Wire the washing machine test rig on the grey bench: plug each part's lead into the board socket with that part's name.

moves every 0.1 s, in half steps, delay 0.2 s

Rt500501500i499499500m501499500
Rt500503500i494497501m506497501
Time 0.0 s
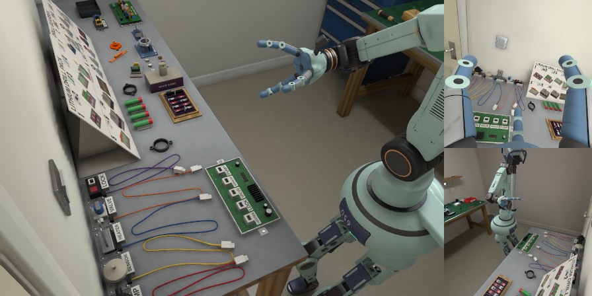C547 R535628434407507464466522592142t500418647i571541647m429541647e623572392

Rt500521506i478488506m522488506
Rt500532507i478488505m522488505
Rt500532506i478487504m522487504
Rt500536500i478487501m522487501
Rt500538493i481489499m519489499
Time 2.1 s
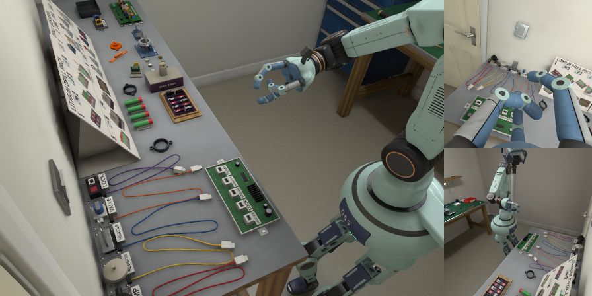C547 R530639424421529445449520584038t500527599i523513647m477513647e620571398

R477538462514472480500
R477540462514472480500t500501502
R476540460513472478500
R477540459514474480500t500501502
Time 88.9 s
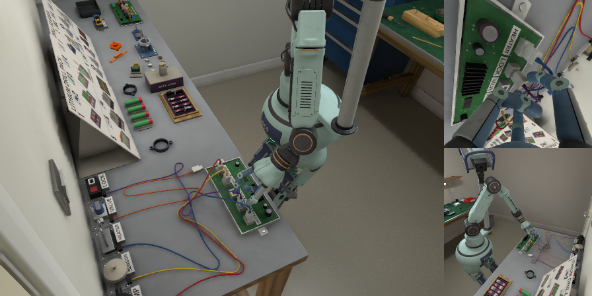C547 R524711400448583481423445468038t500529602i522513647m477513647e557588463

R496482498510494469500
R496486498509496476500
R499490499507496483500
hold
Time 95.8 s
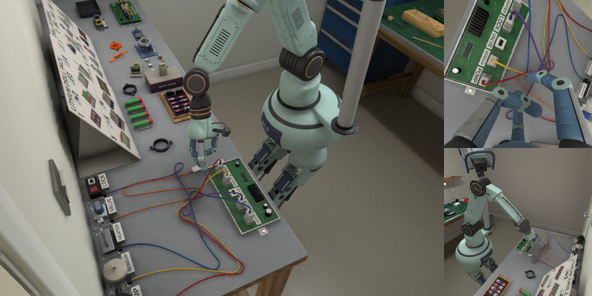C547 R494701423518590460407502463038t500528603i523513646m477513646e535585487

R466504522528492478500
R468506521528492478500
R469508519528494478500
R469514519528494478500
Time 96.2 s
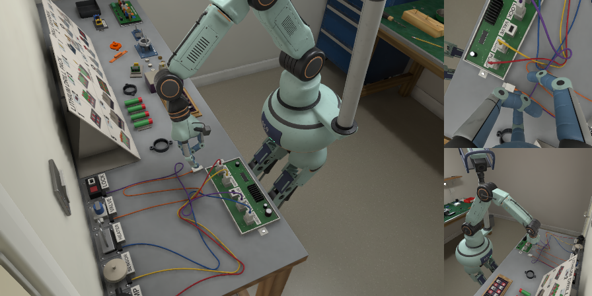C547 R487701429536591481412526461038t500529603i523513646m477513646e524593481

R471520518527494479500
R475526514527494479500
R481530512528492478500
R487536506528492478500
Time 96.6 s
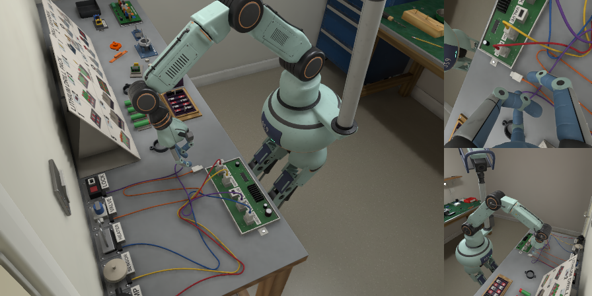C547 R481705433551586501420548465038t500528603i523513646m477513646e513607474

R491540502528494481500
R496534501524494484500
R499526499518496487500
R501514499509498492500
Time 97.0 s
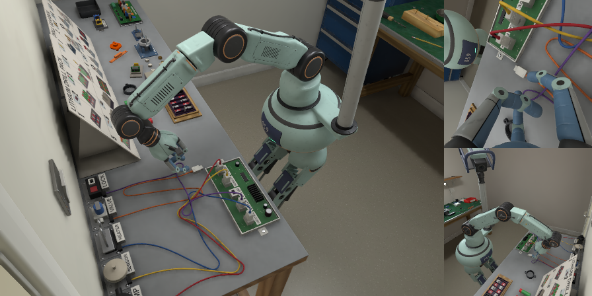C547 R479712435562575520430566472038t500529603i523513646m477513646e505626467

R501506499
hold
hold
R508508501501492499500
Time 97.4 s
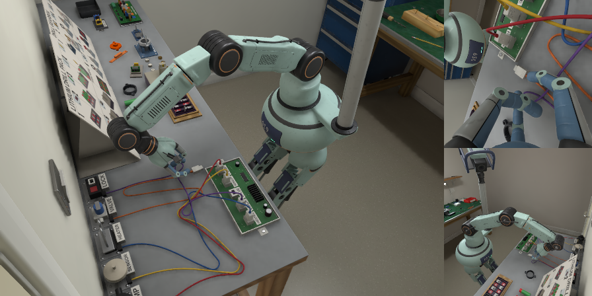C547 R479714435565572524432569475038t500529603i523513646m477513646e504631465

R517518501501484499500
R523524501500482500500
R523524501500482500500
R522524504500488500500
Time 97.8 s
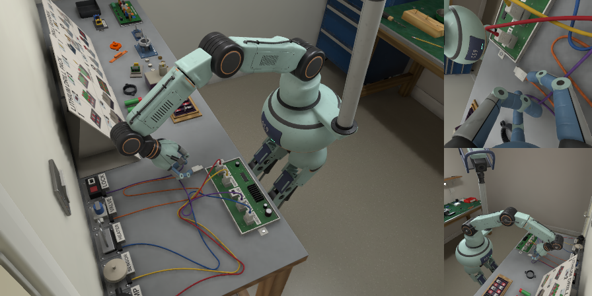C547 R482717435563572530435570469038t500529603i523513646m477513646e505631463

R519522507
R511512506
hold
R500500500
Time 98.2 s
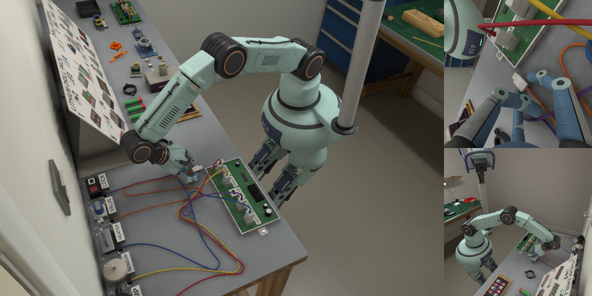C547 R486721437561572533437570466038t500529603i523513646m477513646e506630462

hold
Ri491495501m509495501
hold
Ri490494500m510494500
Ri493496499
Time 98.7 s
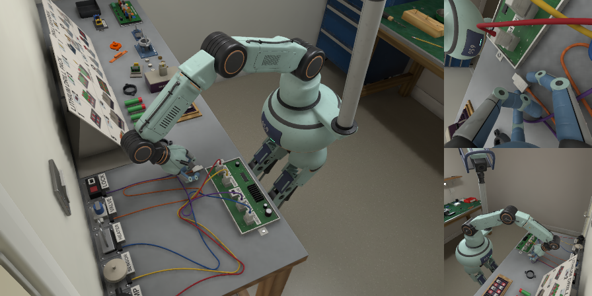C547 R486721437561572533437570466031t500528603i518510647m482510647e506630462

Ri489495497m510495497
Ri486494496m514495496
Ri486495496
Ri487497496
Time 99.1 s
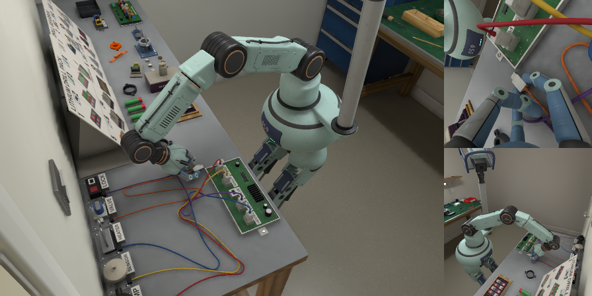C547 R486721437561572533437570466026t500529603i516506648m484506648e506630462

Ri487499495m514498495
hold
hold
R499480501496500504500
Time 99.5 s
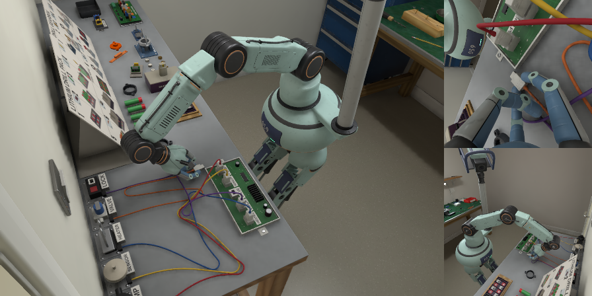C547 R486721437561572533437570466026t500529603i516505649m484506649e506630462

R500456503491502508500
R506426500487504512500
R517410495482504513500
R539410484479504516500
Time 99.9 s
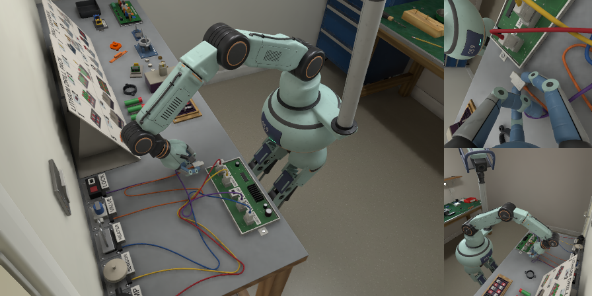C547 R486713437558577528433564463026t500529603i516505649m484506649e510619465

R561426473476502516500
R580452461476502516500
R594476455476504516500
R596492455474506515500
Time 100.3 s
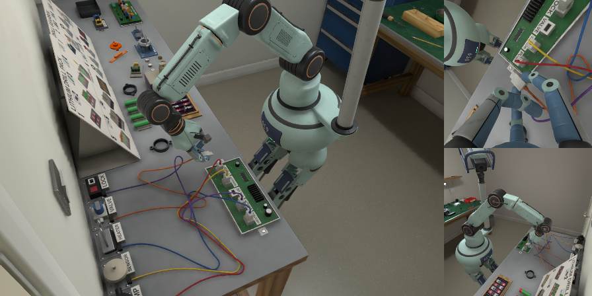C547 R498697430548587513425548454026t500529603i516505649m484505649e524598473

R593498458471506518500
R582500463469506519500
R569500466470506521500
R553500472470506521500
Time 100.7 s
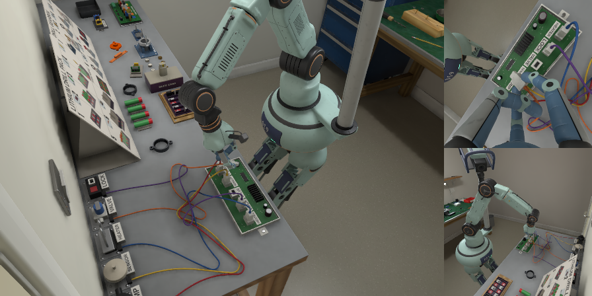C547 R518697421536593493418528450026t500528603i516506649m484505649e540585479

R538498480470506521500
R525498483470506524500
R516500485472508525500
R504500489474508525500
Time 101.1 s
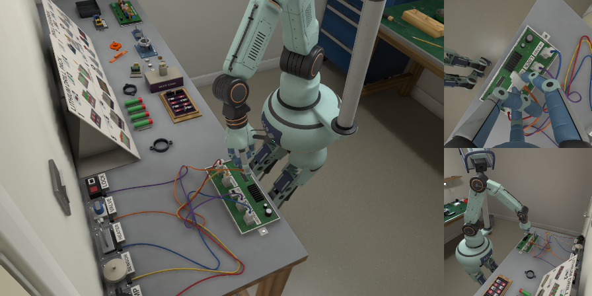C547 R526697415519594471413502450026t500529603i516506649m484505649e550578488

R493500493478508527500
R489502496482510531500
R489504499487510533500
R487504498489510533500
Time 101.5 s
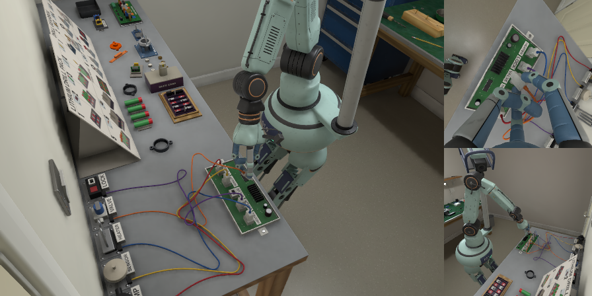C547 R525697413497589455413476457026t500528603i516506649m484505649e555575493

R486508496491510535500
R486518496496512535500
R487526498502514536500
R490530498506514534500
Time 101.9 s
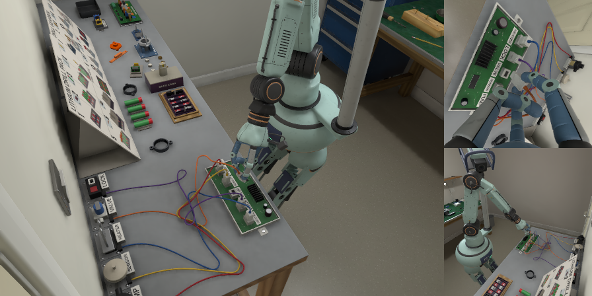C547 R522699412472582451419452466026t500529603i516506649m484505649e556576491

R496534498509516532500
R500536497512518529500
R500534497514516528500
R500528497511514522500
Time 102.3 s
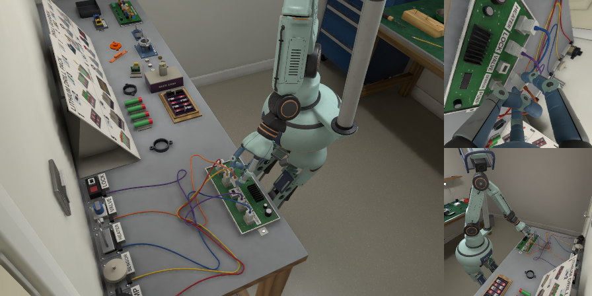C547 R520706412448576461429436470026t500529603i516506649m484505649e556580477

R501518499508510515500
R503510500505506509500
hold
hold
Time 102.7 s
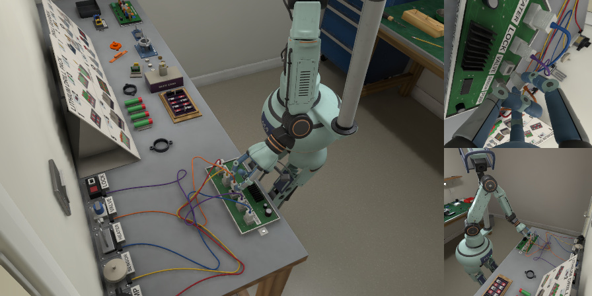C547 R520710412436571471435429471026t500529603i516506649m484505649e557585466

hold
hold
hold
R499504499
R497508497
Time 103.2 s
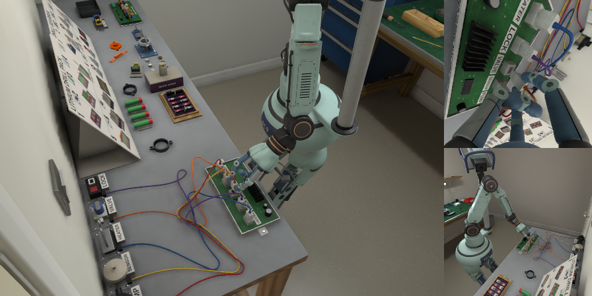C547 R520710412436571471435429471026t500529603i516506649m484505649e557586466

R497510497
R499510499
R500510500
R500510500
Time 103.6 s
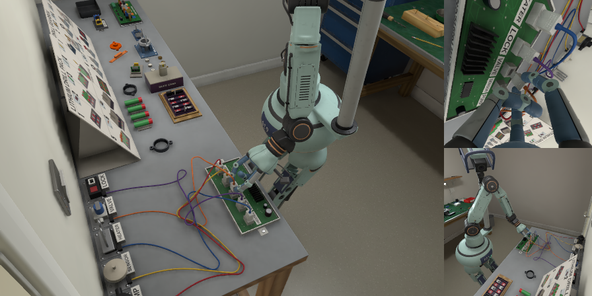C547 R519712411436571471435429471026t500528603i516506649m484505649e557587464

R500508500
R500506500
R500506500
R499506499500500500500
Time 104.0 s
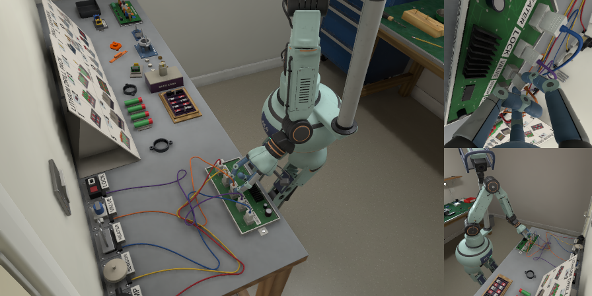C547 R520713412436571471435429471026t500529603i516507649m484506649e557588463

R499504499
hold
hold
R499508499
R500512500
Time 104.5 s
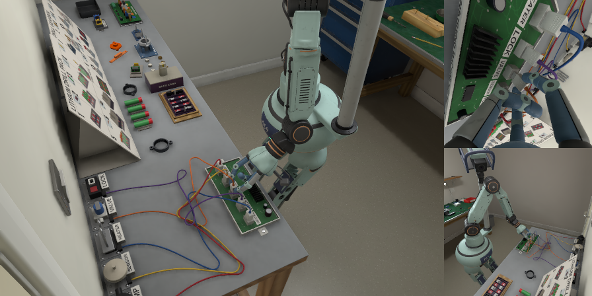C547 R520713412435570471436429471026t500529603i516507649m484506649e557588463

R500512500
R500512500
R500512500
R501512499
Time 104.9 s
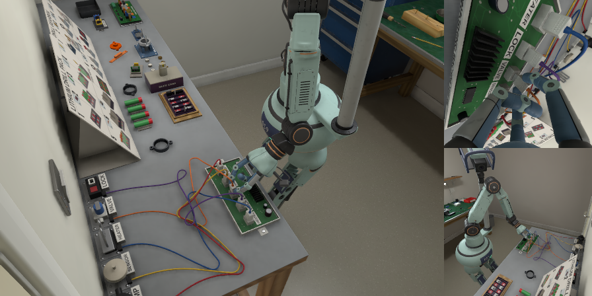C547 R520715412435570470436429471027t500528603i516508649m484507649e556589461

R501512499
hold
R499506499
hold
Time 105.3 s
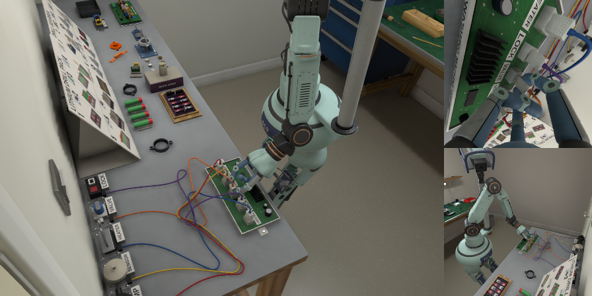C547 R520716412435570470436429472027t500529603i516509649m484508649e556590460

Ri506504500m494503500
Ri510506500m489506500
Ri511506500m490506500
Rm492505500
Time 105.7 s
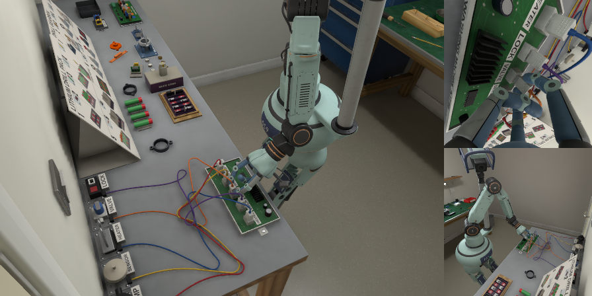C547 R520717412435571471436429471033t500528603i519512649m480510649e556590460

Ri500500499m496503500
Ri496497500m499500500
Ri493494500m502496500
Ri496497500m505493500
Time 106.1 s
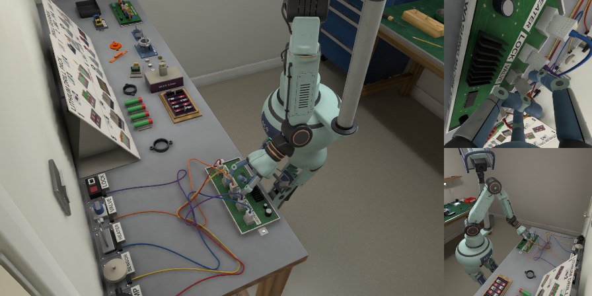C547 R520717411436571471436429471041t500529603i524514649m475515649e556590460

Ri499499500m508491500
Ri501501500m508492500
hold
Ri501501500m503500499
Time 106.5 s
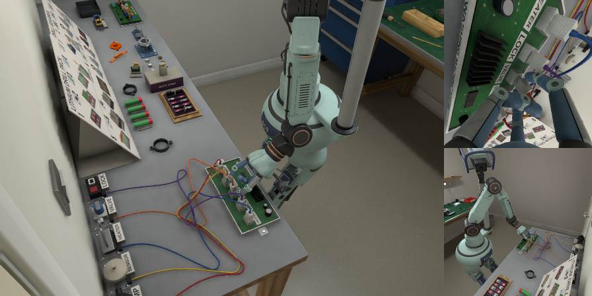C547 R520717412436571471435429471032t500529603i520511649m481508649e556590460

Rm499505499
Rm495511499
R500496500503500495500m495512498
R497490500505500488500m494509499
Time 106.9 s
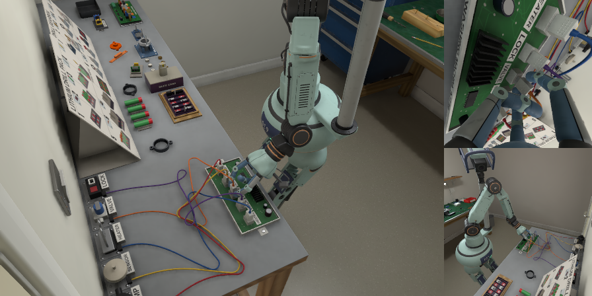C547 R520717412436571471435429471034t500529603i521512649m481510649e556590460

R494484500510500481500i501501499m497500499
R493480501513498475500m499496500
R494474500513498470500i502501498m501495499
R494476500513500470500m501497499
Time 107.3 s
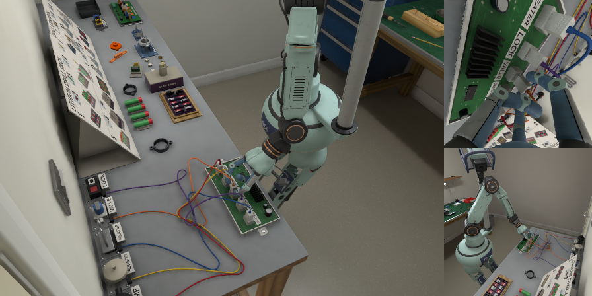C547 R519714412446580476427441466039t500529603i521513648m476516648e555585467

R495476497513498470500
R495478497513498472500
R496482498510498478500
R499488499507498483500
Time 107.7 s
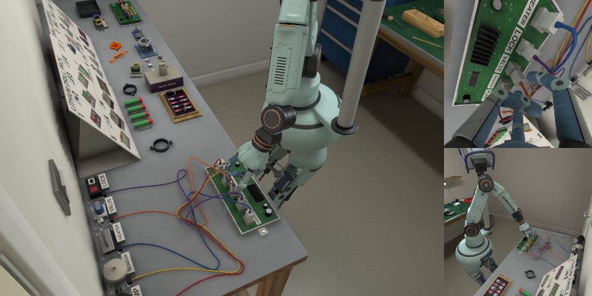C547 R518709411464592483417461461038t500528603i523513647m477513647e553582475

R500494500505498490500
hold
hold
hold
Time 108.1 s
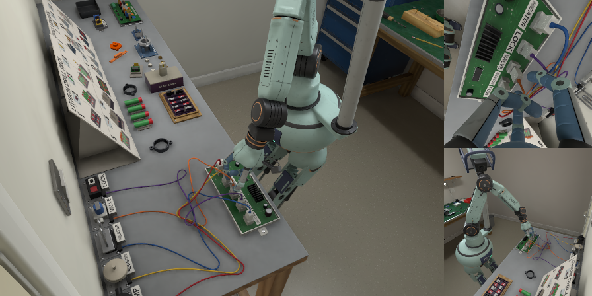C547 R518707411472595486414469459038t500529603i523513647m477513647e552582476

Ri491495500m508495500
Ri491495502m509495502
Ri491495501m509495501
Ri489493498m512493498
Ri490494497m510494497
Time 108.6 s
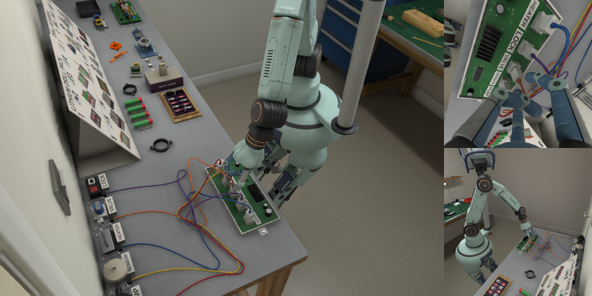C547 R518707411472595486414469459029t500529603i517510648m483509648e552582476

hold
hold
hold
hold
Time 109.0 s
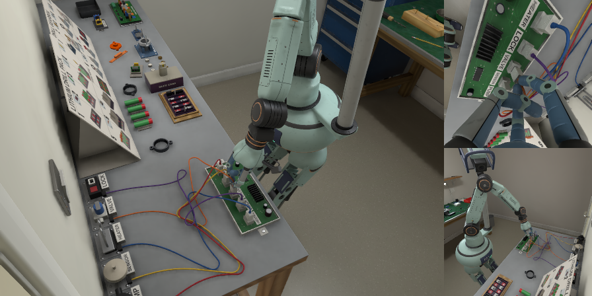C547 R518707411472595486414469459016t500529603i508504646m492504647e552582476

hold
Rt500500498
hold
R500502500
R500510500t500500501
R500520500
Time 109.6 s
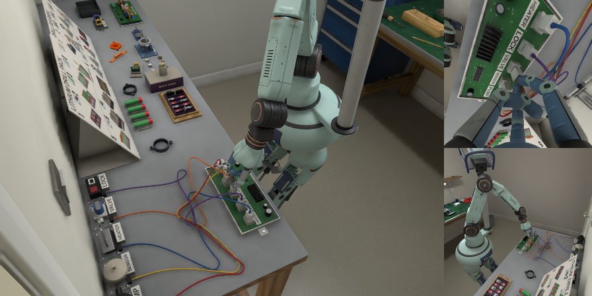C547 R518707411472595486414469459015t500529601i508504646m492504647e552582476

R500526500
R501530501i497499500m504499499
R500536500i496498499m505499498
R500536500i495497499m506498498
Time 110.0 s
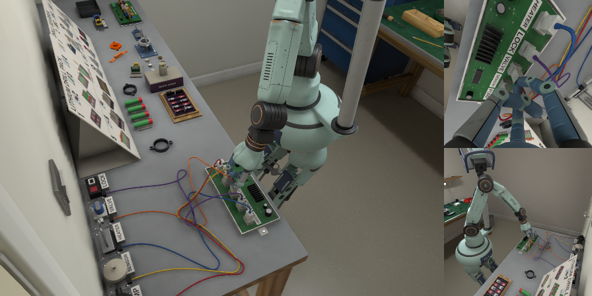C547 R518710411472595486414468459014t500529602i507504645m493504645e551583474

R497538500t500500499i493496499m508497498
Ri493494499m509495499
Ri492492499m509494499
hold
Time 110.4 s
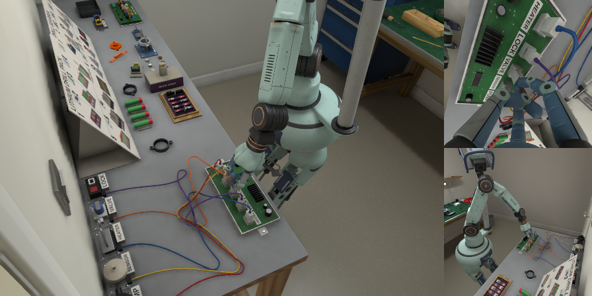C547 R519710411471594485415467459013t500529601i506505645m494505645e551583474

hold
R496530501t500500501i499499499m499499499
R497522503i499499498
R497514503i499499497m499498498
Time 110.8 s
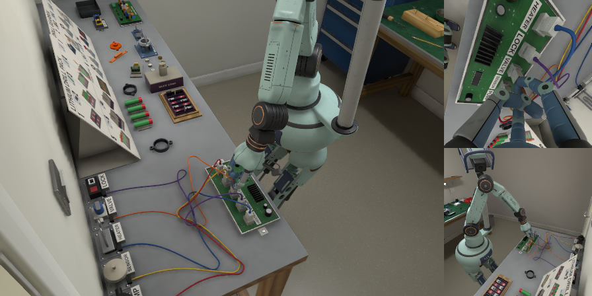C547 R519710411471594485415467460012t500529601i506504646m495504646e551583474

R497504503m499497499
R499502501i497497498m499496499
Rt500500499i494497499m501496501
R500502500i496499500m502499501
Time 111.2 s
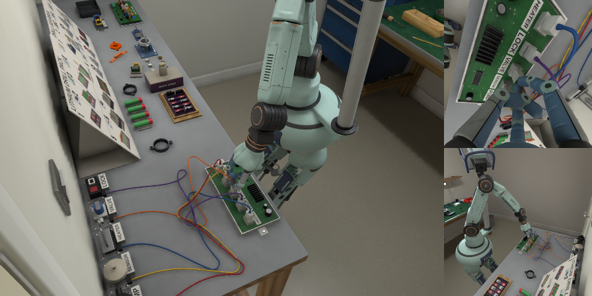C547 R518710411472595486414468459014t500529602i508503645m493502644e551583474

Rm504501502
Ri508507501m493505501
Ri508507499m491505499
Rt500500501i508507500m490504500
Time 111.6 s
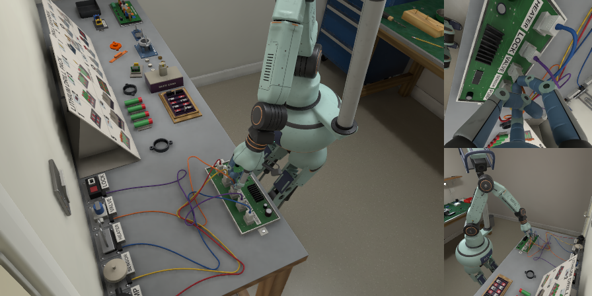C547 R518710412472595486414469459014t500529601i509503646m494502646e551583474

Ri511507501m491504499
Rm490507500
Rm492507501
hold
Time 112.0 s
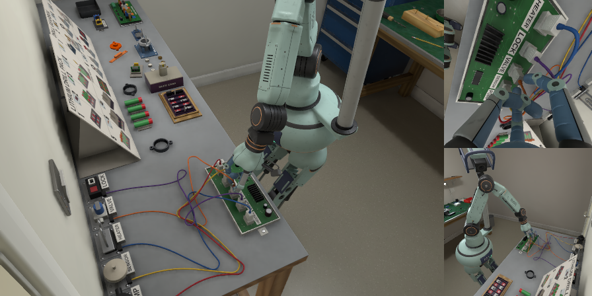C547 R518711411472595486414469459031t500529602i520512646m482508645e551583474

hold
hold
hold
hold
R500482500
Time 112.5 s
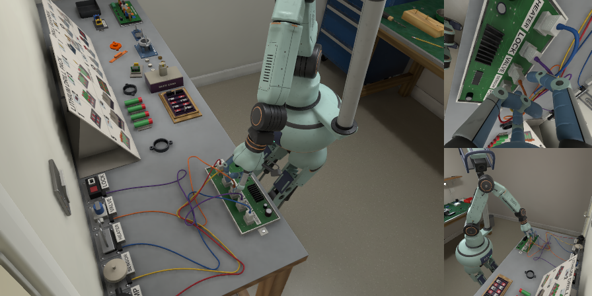C547 R518711411472595486414469459038t500529602i522513647m477513646e551583474

R503462500
R513442499
R527428497
R546428494
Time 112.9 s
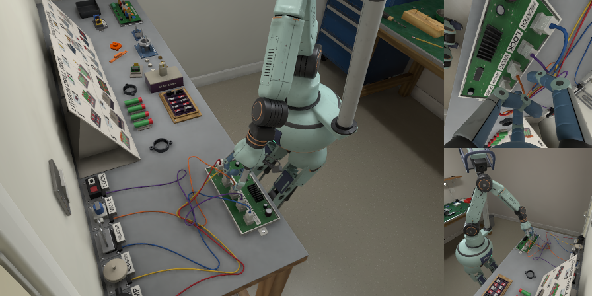C547 R519703411472595486414469459038t500529602i522513647m477513646e553580479

R560436492
R564442491
R561446491
R549458492
